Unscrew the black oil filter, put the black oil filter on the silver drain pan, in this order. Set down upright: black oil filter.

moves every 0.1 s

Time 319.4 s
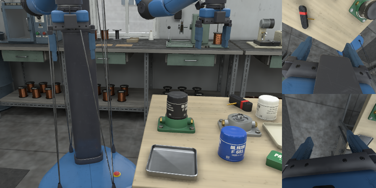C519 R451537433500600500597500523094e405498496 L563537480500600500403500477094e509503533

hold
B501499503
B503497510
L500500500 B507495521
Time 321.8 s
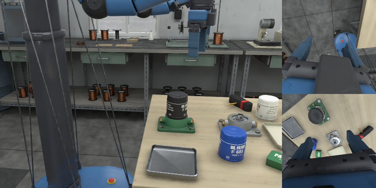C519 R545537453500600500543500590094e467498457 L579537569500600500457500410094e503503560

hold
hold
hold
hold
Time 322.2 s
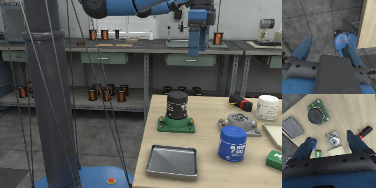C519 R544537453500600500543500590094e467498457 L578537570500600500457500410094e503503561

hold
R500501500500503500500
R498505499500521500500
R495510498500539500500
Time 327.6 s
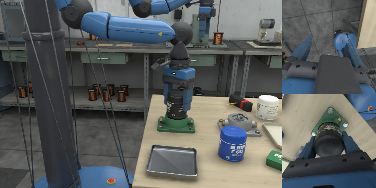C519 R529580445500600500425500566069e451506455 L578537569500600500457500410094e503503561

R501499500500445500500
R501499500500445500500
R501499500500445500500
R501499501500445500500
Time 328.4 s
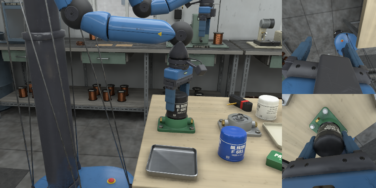C519 R529580445500600500441500419069e451506455 L578537569500600500457500410094e503503561

R501499500500468500500
R501499500500488500500
hold
hold
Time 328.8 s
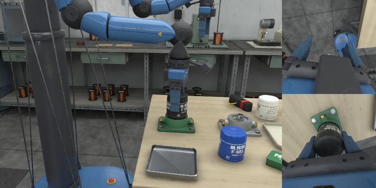C519 R529580445500600500467500406069e451506455 L578537569500600500457500410094e503503561

R501499501500501500514
hold
hold
hold
R499500500
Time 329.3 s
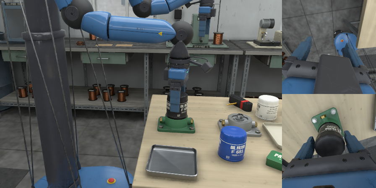C519 R530579445500600500467500406083e451506455 L578537569500600500457500410094e503503561

hold
R499500500500504500500
R500500500500523500500
R500500500500544500500
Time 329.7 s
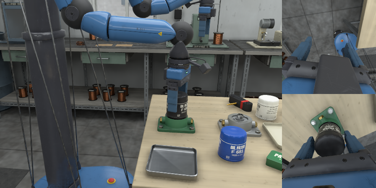C519 R529579445500600500445500416083e451506455 L578537569500600500457500410094e503503561

R500500500500553500500
R500500500500555500500
R499499500500555500500
R499499500500555500500
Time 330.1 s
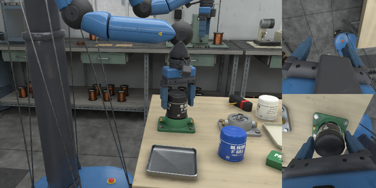C519 R529579445500600500401500484083e451506455 L578537569500600500457500410094e503503561

R499500500500555500500
R500500500500555500500
R500500500500555500500
R500500500500555500500
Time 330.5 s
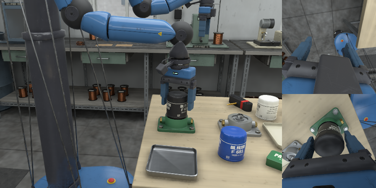C519 R529579445500600500422500563083e451506455 L578537569500600500457500410094e503503561

R500500500500555500500
R500500500500555500500
R500499500500555500500
R500499500500554500500
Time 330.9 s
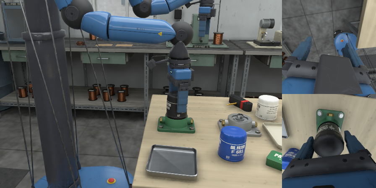C519 R529579445500600500495500600083e451506455 L578537569500600500457500410094e503503561

R500499500500555500500
R499500500500555500500
R499500500500555500500
R500500500500555500500
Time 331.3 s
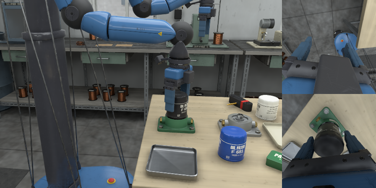C519 R529579445500600500570500571083e451506455 L578537569500600500457500410094e503503561

R500500500500555500500
R500500500500555500500
R500499500500555500500
R500499500500555499500
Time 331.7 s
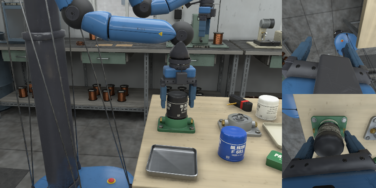C519 R529579445500600500600500495083e452506455 L578537569500600500457500410094e503503561

R500499500500555499500
R499500500500554500500
R499500500500555500500
R500500500500555500466
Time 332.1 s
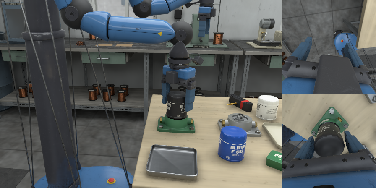C519 R529579445500600500564500423083e451506455 L578537569500600500457500410094e503503561

R500500500500555500500
R500500500500551500500
R500500500500532500500
R500500500500507500500
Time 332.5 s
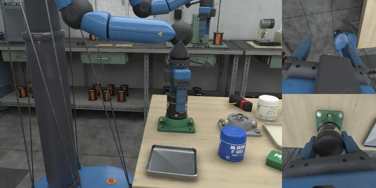C519 R529579445500600500510500401069e451506455 L578537569500600500457500410094e503503561

R500500500500478500500
R500500500500456500500
R500500500500447500500
R500500500500445500500
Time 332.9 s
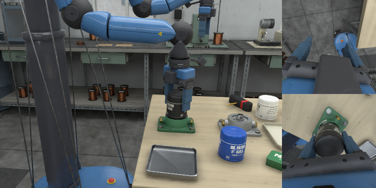C519 R529579445500600500568500427069e451506455 L578537569500600500457500410094e503503561

R500500500500445500500
R500499500500445500500
R500499500500445500500
R500498500500445500500
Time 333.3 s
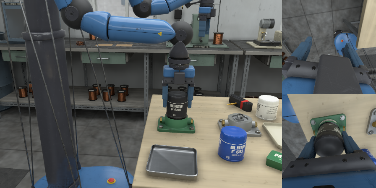C519 R529579445500600500600500501069e451506455 L578537569500600500457500410094e503503561

R500497500500445500500
R500497500500445500500
R500496500500445500500
R501495500500445500500
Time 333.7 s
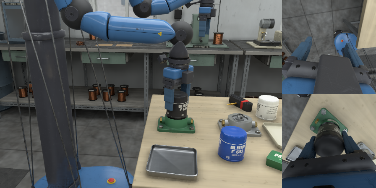C519 R529579445500600500566500575069e451506455 L578537569500600500457500410094e503504561

R501495500500445500500
R501495500500444499500
R501495500500444499500
R501495500500445499500
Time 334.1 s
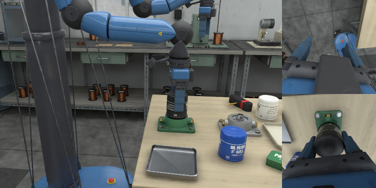C519 R529579445499600500488500599069e451506455 L578537569500600500457500410094e503503561

R501495500500445499500
R501495500500445499500
R501495501501445500500
R501495501501445500500
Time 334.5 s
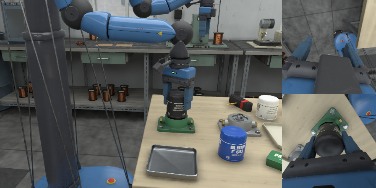C519 R529579445500600500419500558069e451506455 L578537569500600500457500410094e503503561

R501495501501445500500
R500495501501445500500
R500495501501445500500
R500495501501445500500
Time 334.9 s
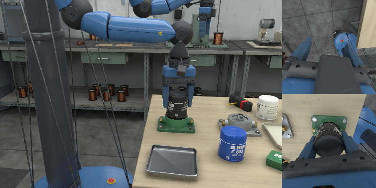C519 R529579445500600500402500479069e451506455 L579537569500600500457500410094e503503561

R500495501500445500500
R500495501500445500500
R500495501501445500500
R500495501501448500500
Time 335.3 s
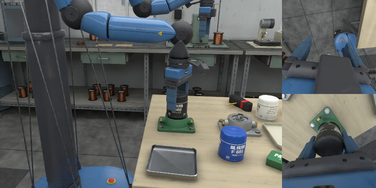C519 R529579445500600500449500414069e451506455 L578537569500600500457500410094e503503561

R500495501500468500500
R500495500500489500500
hold
hold
R500495501500500500514
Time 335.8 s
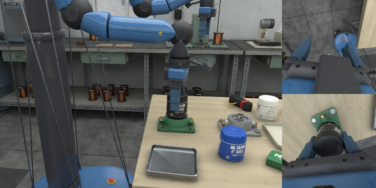C519 R529579445500600500467500406069e451506455 L579537569500600500457500410094e503503561

hold
hold
hold
R497502500500504501500
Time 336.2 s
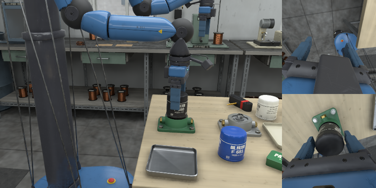C519 R530577445500600500467500406083e451506455 L578537569500600500457500410094e503503561

R498502500500523501500
R499501499500544500500
R500500500500553500500
R500500500500555500500
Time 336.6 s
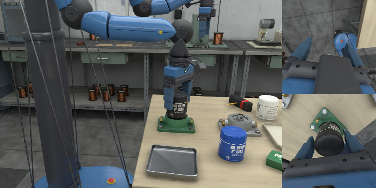C519 R529578445500600500422500437083e451506455 L578537569500600500457500410094e503503561

R499500500500555500500
R499500500500555500500
R500500500500555500500
R500500500500555500500
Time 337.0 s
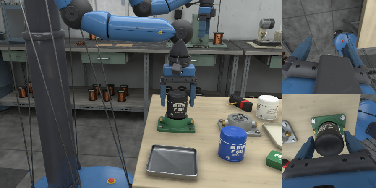C519 R529578445500600500401500515083e451506455 L578537569500600500457500410094e503503561

R500500500500555500500
R500500500500555500500
R500500500500555500500
R500500500500555500500
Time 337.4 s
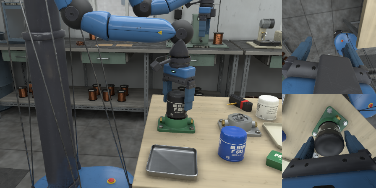C519 R529578445500600500445500584083e451506455 L578537569500600500457500410094e503503561

R499500500500555500500
R499500500500555500500
R500500500500555500500
R500500500500555500500
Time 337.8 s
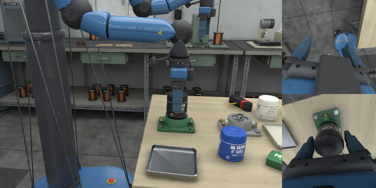C519 R529579445500600500526500597083e451506455 L578537569500600500457500410094e503503561

R500500500500555500500
R500500500500554500500
R500500500500554500500
R500500500500555500500
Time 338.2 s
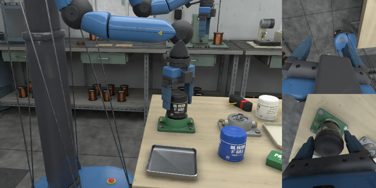C519 R529579445500600500589500546083e451506455 L578537569500600500457500410094e503503561

R500500500500555500500
R500500500500555500500
R499500500500555500500
R499500500500555500500
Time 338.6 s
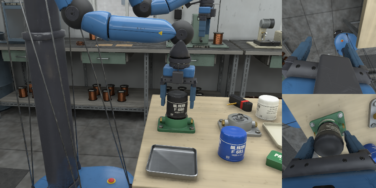C519 R529579445500600500594500465083e451506455 L578537569500600500457500410094e503503561

R500500500500555500500
R500500500500555500466
R500500500500555500500
R500500501500551500500
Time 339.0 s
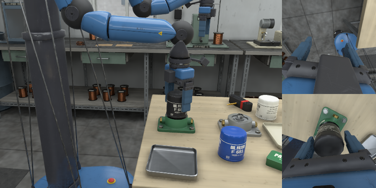C519 R529579445500600500537501407083e451506455 L578537569500600500457500410094e503503561

R500500501500532500500
R500500500500507500500
R499500500500478500500
R499500500500456500500
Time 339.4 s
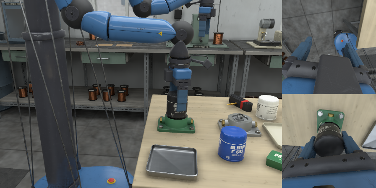C519 R529579445500600500524501403069e451506455 L578537569500600500457500410094e503503561

R499500500500447500500
R500500500500445499500
R500500500500445499500
R500500500500445500500
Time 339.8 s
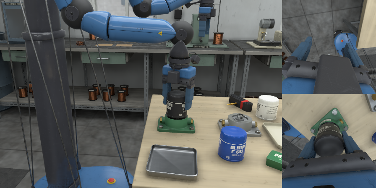C519 R529579445500600500587500451069e451506455 L578537569500600500457500410094e503503561

R500500499500445500500
R500500499500445500500
R500500499500445500500
R500500499500445500500
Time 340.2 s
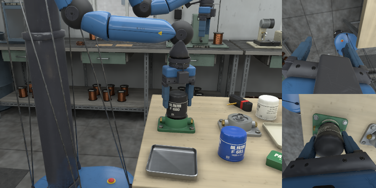C519 R529579445500600500595500532069e451506455 L578537570500600500457500410094e503503561

R501500500500445500500
R501500500501445500500
R501500500501444500500
R501500500501445500500
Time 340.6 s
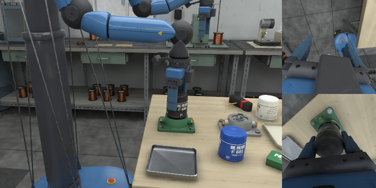C519 R529579445499600500540500592069e451506455 L578537569500600500457500410094e503503561

R501500500501445499500
R501500500501445499500
R501500500500445500500
R501500500500445500500
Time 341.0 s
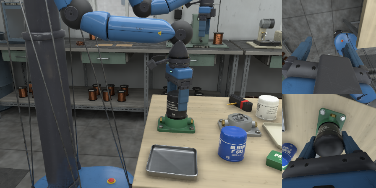C519 R529579445500600500459500591069e451506455 L578537569500600500457500410094e503503561

R501500500500445500500
R501500501500445500500
R501499501500445500500
R500498501500445500500
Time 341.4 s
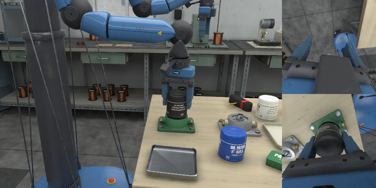C519 R529579445500600500405500531069e451506455 L578537569500600500457500410094e503503561

R500497501500445500500
R500497501500444500500
R500496501500445500500
R500495501500445500500
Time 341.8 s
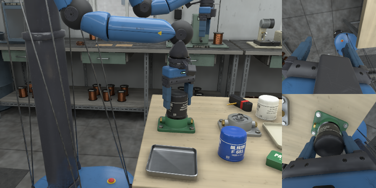C519 R529579445500600500413500450069e451506455 L579537569500600500457500410094e503504561

R500495501500445500500
R500495501500448500500
R500495501500468500500
R500495501500489500500
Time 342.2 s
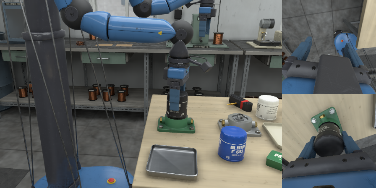C519 R529579445500600500465500406069e451506455 L579537569500600500457500410094e503503561

hold
hold
R500495500500500500514
R500495500500500500513
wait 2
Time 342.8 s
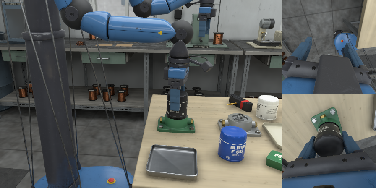C519 R530578445501600500467500406077e451506455 L578537569500600500457500410094e503503561

hold
hold
R498502500500504501500
R499501500500523501500
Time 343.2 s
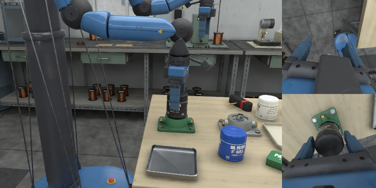C519 R529578445500600500464500407082e451506455 L578537569500600500457500410094e503503561

R500500501500544500500
R499500501500553500500
R499500500500554500500
R499500500500555500500
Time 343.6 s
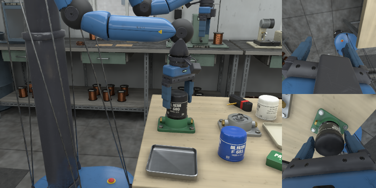C519 R529578445500600500411500454082e451506455 L578537569500600500457500410094e503503561

R500501500500555500500
R500501500500555500500
R500500500500555500500
R500500500500555500500
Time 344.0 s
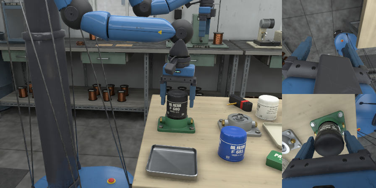C519 R529578445500600500407500536082e451506455 L578537569500600500457500410094e503503561

R500500500500555500500
R500500500500555500500
R500499500500555500500
R500500500500555500500
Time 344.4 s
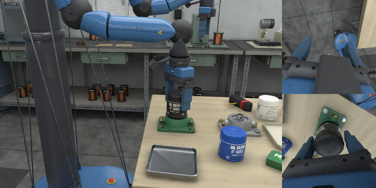C519 R529578445500600500464500593082e451506455 L578537569500600500457500410094e503503561

R500500500500555500500
R500500500500555500500
R500500500500554500500
R499500500500554500500
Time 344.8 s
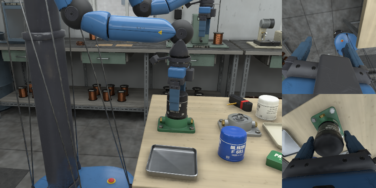C519 R529578445500600500545500589082e451506455 L578537569500600500457500410094e503503561

R499500500500555500500
R500500500500555500500
R500500500500555500500
R500500500500555500500
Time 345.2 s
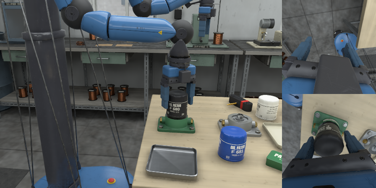C519 R529578445500600500596500526082e451506455 L578537569500600500457500410094e503503561

R500500500500555500500
R500500500500555500500
R500500500500555500500
R500500500500555500500
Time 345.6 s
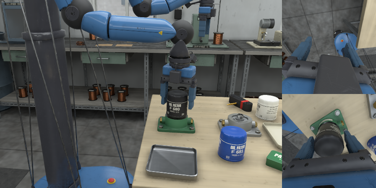C519 R529579445499600500584501446082e451506455 L578537569500600500457500410094e503503561

R500500500500555499467
R499500500500555500500
R499500500500551500500
R500500500500531500500
